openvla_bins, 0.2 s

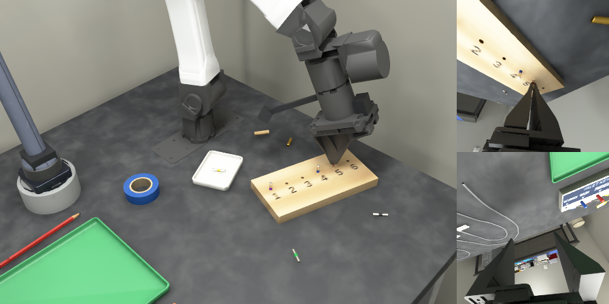R -314 256 508, 47 86 19, 79 -51 35, 75. L 186 10 910, 39 82 42, 46 -57 68, 3. Camera 631, -4 -77 -64

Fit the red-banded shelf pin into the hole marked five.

128 128 128 128 128 128 255 128 130 130 128 128 128 0
